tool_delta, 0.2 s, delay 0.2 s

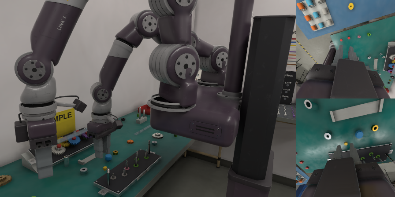R -152 384 707, 1 100 1, 52 -1 85, 27. L -220 275 424, 0 100 0, -53 0 85, 20. Base. Camera 450, 1 24 97, 100 -4 0

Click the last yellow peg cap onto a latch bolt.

R500499508501500500500 L500500500500500500500 B500500500
